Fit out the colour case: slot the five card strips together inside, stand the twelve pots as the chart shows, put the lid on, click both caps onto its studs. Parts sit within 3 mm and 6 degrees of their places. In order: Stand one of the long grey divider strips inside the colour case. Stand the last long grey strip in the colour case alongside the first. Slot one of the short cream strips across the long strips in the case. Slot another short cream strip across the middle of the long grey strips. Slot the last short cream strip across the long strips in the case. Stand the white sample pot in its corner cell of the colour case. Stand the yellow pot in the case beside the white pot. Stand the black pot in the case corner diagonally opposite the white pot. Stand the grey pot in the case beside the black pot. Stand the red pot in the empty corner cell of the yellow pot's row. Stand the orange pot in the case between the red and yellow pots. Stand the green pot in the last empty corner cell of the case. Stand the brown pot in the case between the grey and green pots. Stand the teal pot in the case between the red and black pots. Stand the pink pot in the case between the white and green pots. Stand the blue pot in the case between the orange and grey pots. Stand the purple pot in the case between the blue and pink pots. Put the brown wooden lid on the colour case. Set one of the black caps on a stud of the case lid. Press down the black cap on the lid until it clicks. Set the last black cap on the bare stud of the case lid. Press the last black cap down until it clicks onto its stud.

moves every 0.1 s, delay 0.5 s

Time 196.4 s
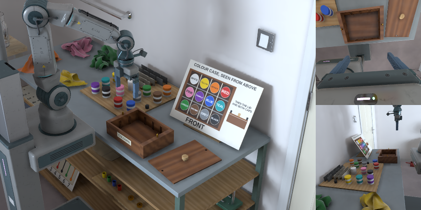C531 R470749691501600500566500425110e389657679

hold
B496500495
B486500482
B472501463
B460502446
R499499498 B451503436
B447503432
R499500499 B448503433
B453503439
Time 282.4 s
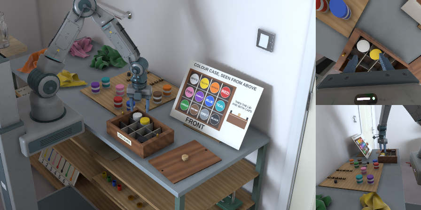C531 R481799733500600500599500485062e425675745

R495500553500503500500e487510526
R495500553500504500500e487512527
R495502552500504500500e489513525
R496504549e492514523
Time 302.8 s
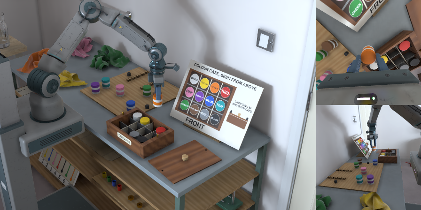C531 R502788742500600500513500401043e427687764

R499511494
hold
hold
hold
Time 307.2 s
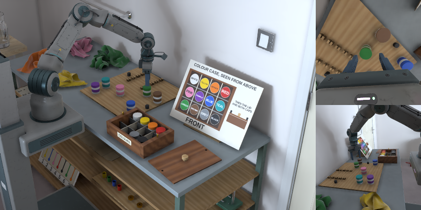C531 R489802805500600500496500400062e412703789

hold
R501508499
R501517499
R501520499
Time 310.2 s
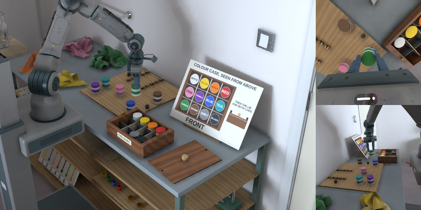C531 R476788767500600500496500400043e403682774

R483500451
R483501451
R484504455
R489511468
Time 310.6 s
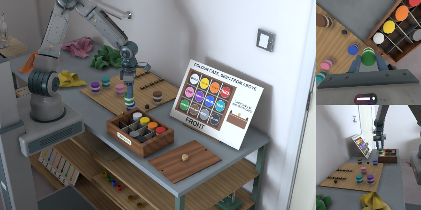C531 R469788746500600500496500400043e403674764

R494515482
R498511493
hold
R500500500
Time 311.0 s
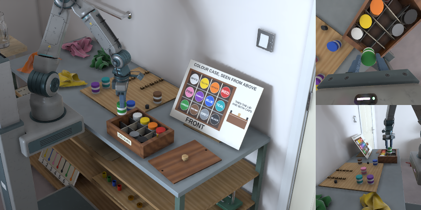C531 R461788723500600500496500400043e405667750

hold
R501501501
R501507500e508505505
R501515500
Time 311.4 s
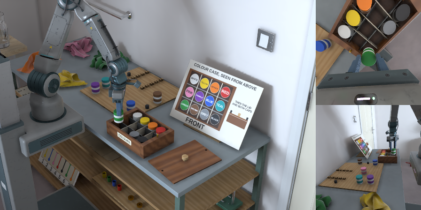C531 R459793718500600500496500400043e409668749

R500521500
R500523500
R500524500
R500524500
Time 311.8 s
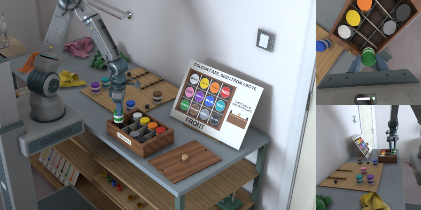C531 R460793718500600500496500400043e409668749

R499519500
R500513500
R500507500
hold
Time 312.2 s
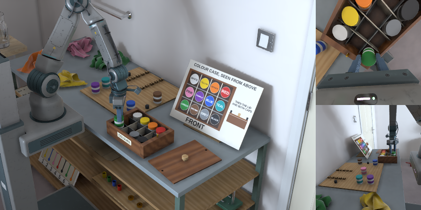C531 R460804718500600500496500400043e419674750

hold
hold
R500500500500500500510
R500500500500500500505
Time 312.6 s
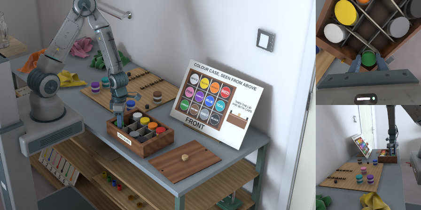C531 R460810718500600500496500400043e424676750

hold
hold
R500493501
R501480501
R506473510e475491510
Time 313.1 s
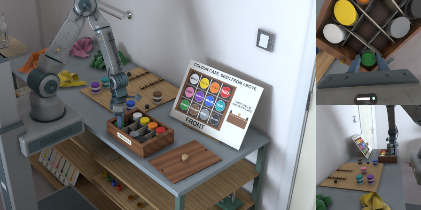C531 R460810718500600500495500400050e425677749

R515475526500498500500e476497519
R523484540500497501514e484505524
R527493545500497501500e493511526
R528498546500497500500e498514526
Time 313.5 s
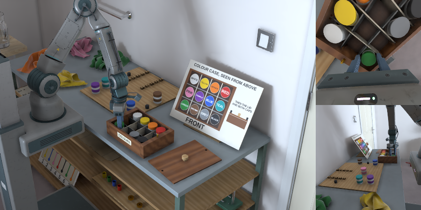C531 R460809718500600500496500400048e424676750

R528500547500496499500e500516525
R528500547500496499500
R528500547500497500500
R528500546501497500500
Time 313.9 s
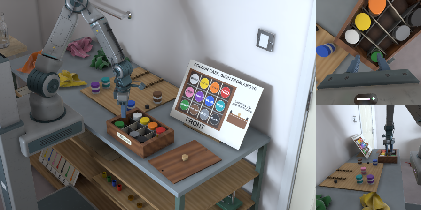C531 R467799730500600500498500400062e414676759

R528500547501496500500
R528500546500496500500e507522520
R528500547500496500500e507524520
R528501547501497499500e510525517
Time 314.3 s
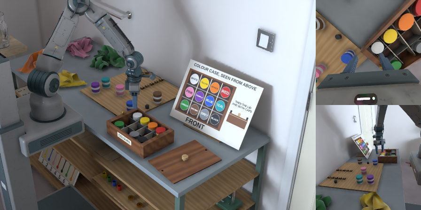C531 R477799748500600499503499400062e414681767

R528503545501497499500
R523507538
R516512527500498500500
R509511515
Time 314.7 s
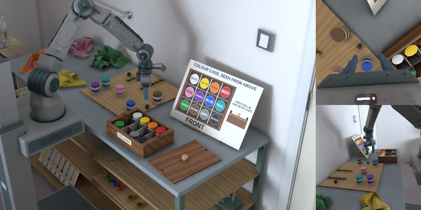C531 R490799770499600499509499400062e418692777

R504506505
hold
hold
hold
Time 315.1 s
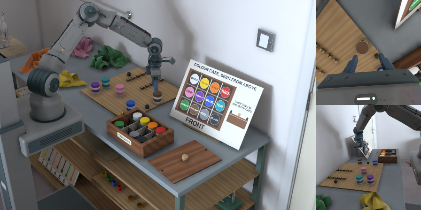C531 R499800787500600500512500401062e422700782

R501509500
R501517500
R501519500
R501514499
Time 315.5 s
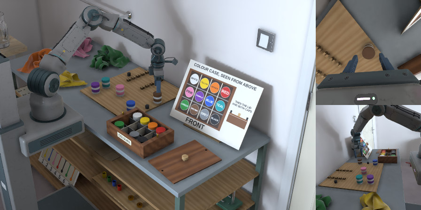C531 R502803791500600500513500401062e424704783

R500508499
hold
hold
R500500500500500500476
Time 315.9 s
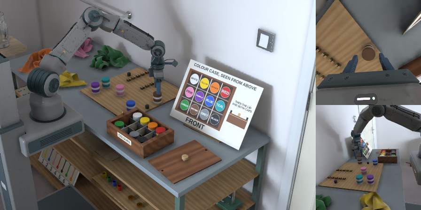C531 R502808791500600500513500401062e426707784

R500500500
hold
hold
R500497500
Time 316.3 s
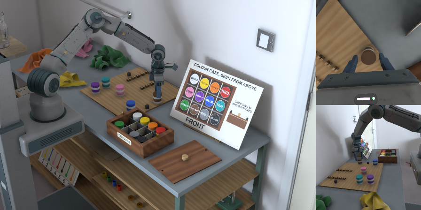C531 R502811791500600500513500401062e426708784

R500486500500500500494
R499472498e491486497
R496458492e487478493
R493453485e484471489
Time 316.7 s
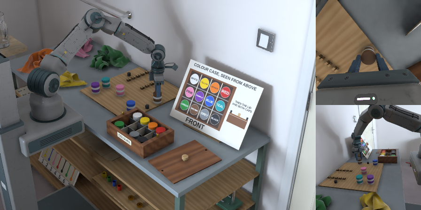C531 R502811791500600500513500401043e426708784

R488459471e484467484
R483472459e485468482
R479486452e487471481
R478494449e490475480
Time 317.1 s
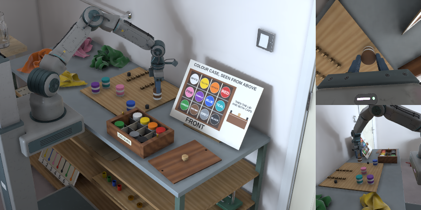C531 R502800789500600500513500401043e423702782

R478499448e492478479
R478500448e494480479
R478500448e496481478
R478500448e497482477
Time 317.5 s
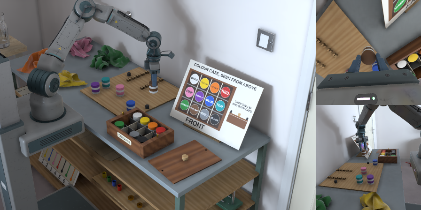C531 R496788776500600500513500401043e418692777

R478500448e498484476
R477500448e498485476
R478500448e499486475
R478500448e501487475
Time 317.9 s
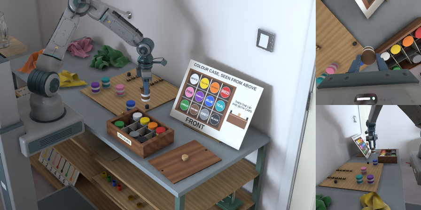C531 R486787752500600500513500401043e414680765

R478501449e503489475
R479503452e505492476
R485510466500500500500e510499484
R492516481
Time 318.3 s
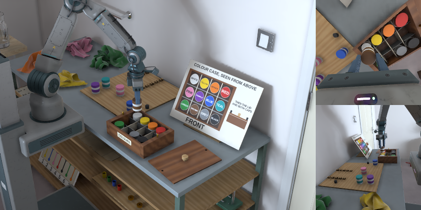C531 R477787729500600500513500401043e413673754

R497512492
hold
hold
hold
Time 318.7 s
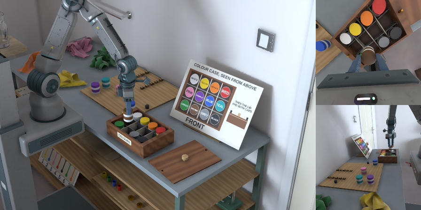C531 R469788711500600500513500401043e414669746

R501508501
R501516500
R500522500
R500524500
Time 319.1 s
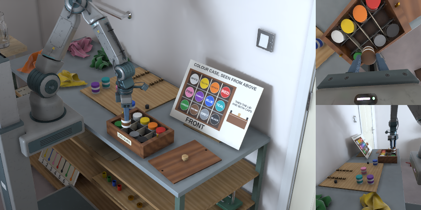C531 R467792708500600500513500401043e418670744

R500524500
R500524500
R500519500
R500514500
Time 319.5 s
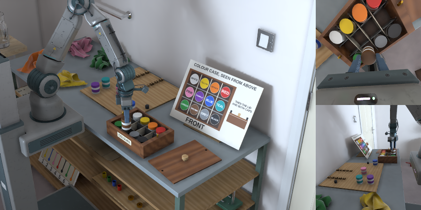C531 R468798708500600500513500401043e423673744

R500507500
hold
hold
R500499500500500500510
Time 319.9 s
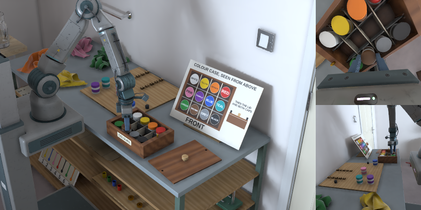C531 R468808708500600500513500401043e430678743

R500500500500500500505
hold
hold
R500497500
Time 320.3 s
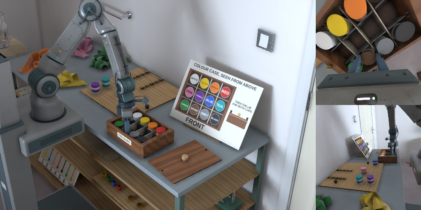C531 R468810708500600500513500401043e432678743

R499486501
R498474506e476488509
R492473523500502500500
R487480542500503500514
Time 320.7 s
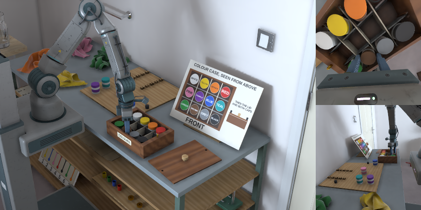C531 R468810708500600500513500401048e432678742

R484490552500504500500
R484497554500504500500
R484500554500505501500e471500526
R484500555500505501500e470502526
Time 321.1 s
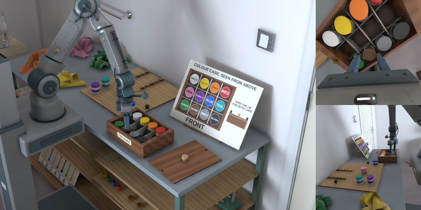C531 R466801712500600500512500401048e423674746

R483500555500505500500e470503524
R483500554500505500500e470503522
R484500554501505500500e471505521
R484500555501505500500e472507520
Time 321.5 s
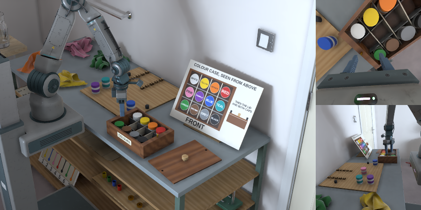C531 R460799734500600500506500400062e409671756

R484500555500505500500
R484500555500505500500
R484500554500505500500
R483500554501505500500
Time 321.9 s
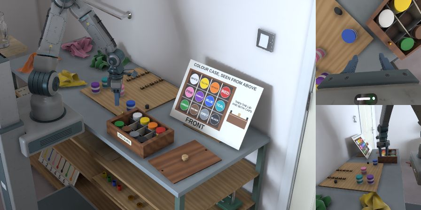C531 R453799755500600499499499400062e399672763

R484500555501505500500e475515519
R484500555500505500500
R484500555500505500500
R484500554501504500500
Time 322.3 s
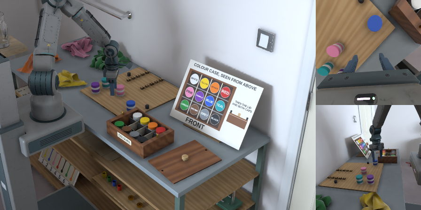C531 R445799781500600499491499400062e384677774

R484501554501504500500
R484504552500504500500e485522518
R488509540e490522517
R493513526501501500500e496517513
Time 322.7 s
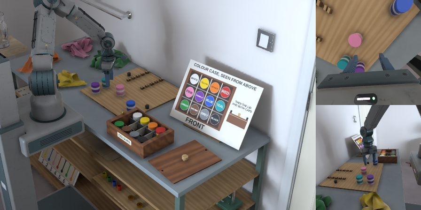C531 R438799805500600499484499401062e374684782

R497509512
hold
hold
hold
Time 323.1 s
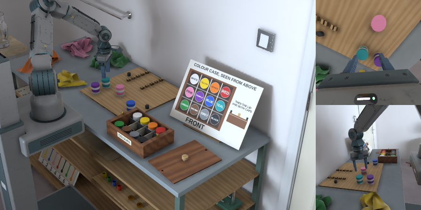C531 R432800824500600499479499402062e369691788

hold
hold
R501509499
R502517499
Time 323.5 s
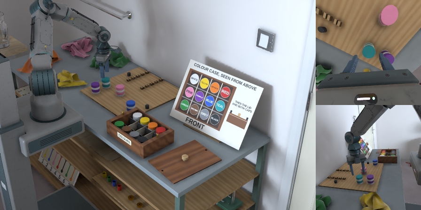C531 R430803829500600500478500402062e367696791

R502519499
R501515499
R500508499
R500503500
R500500500
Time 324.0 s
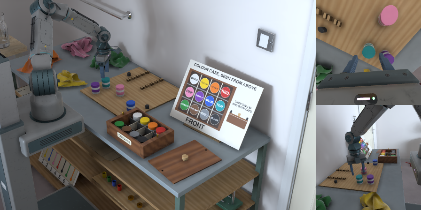C531 R430806828500600500478500402062e369697792

R500500500500500500476
hold
hold
hold
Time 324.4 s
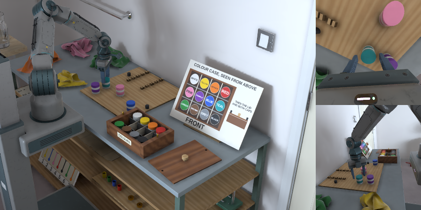C531 R431811828500600500478500402062e370699794

R500492500
R500479500500500500494
R502465496
R505455490e494477482
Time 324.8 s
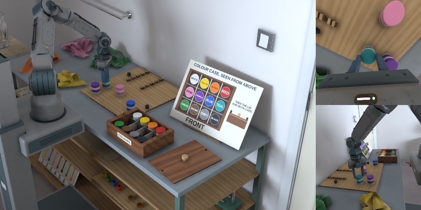C531 R431811828500600500478500402043e370699794

R510456479e497475479
R516465466e504475478
R521479457e511478480
R523490452e515482483
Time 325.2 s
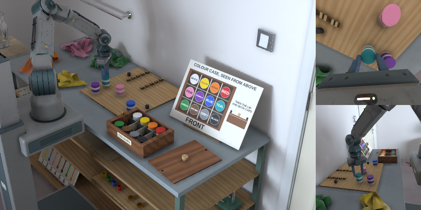C531 R431805828500600500478500402043e369697792

R524497450e518486486
R524500450e520488487
R525500450e522489488
R524500450e523490488
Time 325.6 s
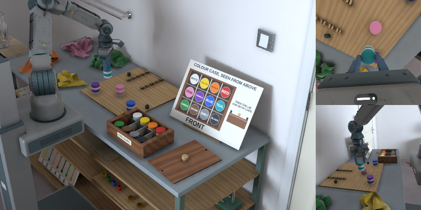C531 R437788815500600500478500402043e370684781

R524500450e524492488
R524500450e525493488
R525500450e526495488
R524500450e527496488
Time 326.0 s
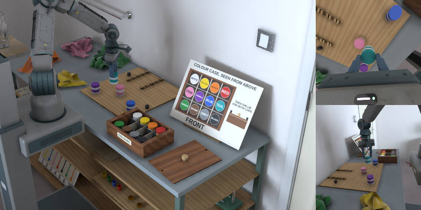C531 R448787794500600500478500402043e378678775

R524500450e528498488
R524499451e529499488
R525499451e530500488
R525500451500500500500e531502487
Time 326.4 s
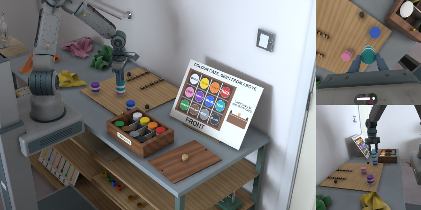C531 R458787773500600500478500402043e389675770

R525500450e532504486
R524500450e532505486
R524500451
R524500451
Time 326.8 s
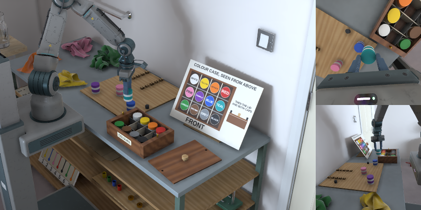C531 R468787754500600500478500402043e398674766

R525499450
R524499450
R524501451e533513481
R524502451e533515481
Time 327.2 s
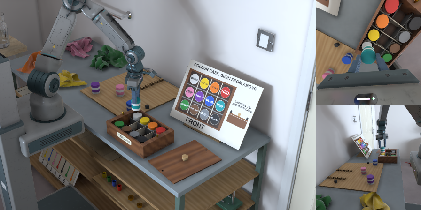C531 R479787730500600500479500402043e415676758

R520506459
R513513473
R506514488
R502507497
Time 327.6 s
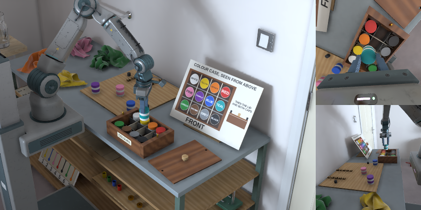C531 R489787712500600500479500402043e426678752

hold
hold
R500500500
R500501500
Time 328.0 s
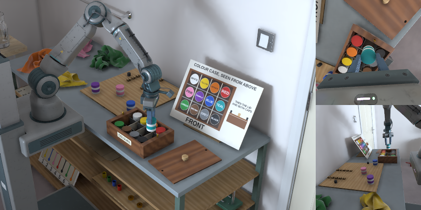C531 R496791697500600500478500402043e438684744

R500508500
R501515500
R501521500
R500524500
